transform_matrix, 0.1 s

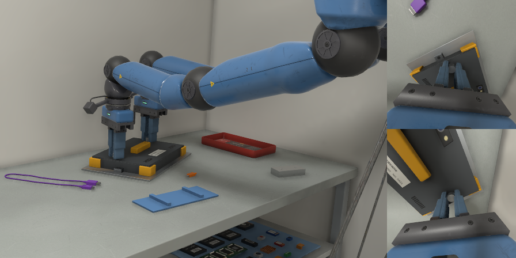R 738 -206 909, 0 0 -100, 99 -17 0, 18. L 707 4 909, 0 0 -100, 89 -47 0, 18. Base. Camera -156 1208 1317, 45 -86 -22, -88 -48 6
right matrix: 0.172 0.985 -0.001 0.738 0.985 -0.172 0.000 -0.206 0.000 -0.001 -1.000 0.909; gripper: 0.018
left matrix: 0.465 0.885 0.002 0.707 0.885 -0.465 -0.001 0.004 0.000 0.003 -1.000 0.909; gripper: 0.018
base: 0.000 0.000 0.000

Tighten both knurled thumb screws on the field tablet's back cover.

right matrix: 0.580 0.815 -0.002 0.738 0.815 -0.580 0.001 -0.205 0.000 -0.002 -1.000 0.908; gripper: 0.028
left matrix: 0.691 0.723 0.002 0.707 0.723 -0.691 -0.002 0.004 0.000 0.002 -1.000 0.907; gripper: 0.028
